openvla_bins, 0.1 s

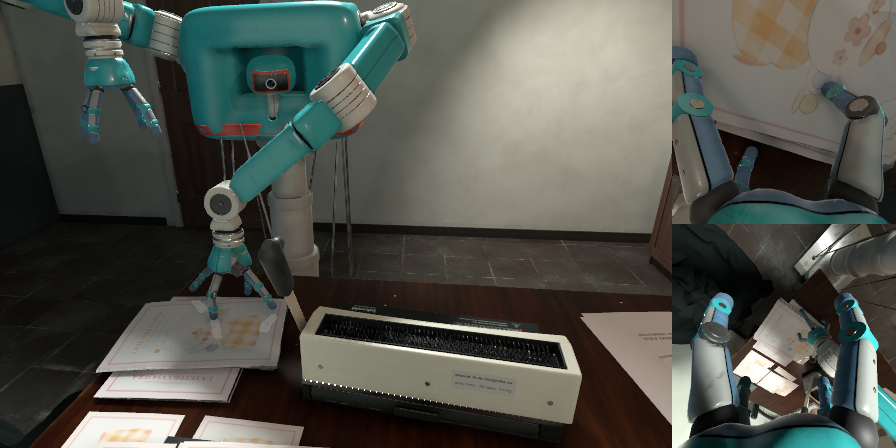R -401 -175 822, 3 93 37, 98 3 -17, 126, tips 0 -73 123, 72 0 123, 0 72 123, -72 0 123. L -213 159 904, -2 96 29, -38 26 -89, 102, tips 0 58 123, 96 0 109, 0 -58 123, -96 0 109. Camera 1252, -3 -93 -36

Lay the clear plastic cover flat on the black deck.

128 128 128 128 128 128 255 128 128 128 128 128 128 128 128 128 128 128 128 128 128 129 127 128 128 204 128 128 128 128 128 128 128 129 128 128 128 128
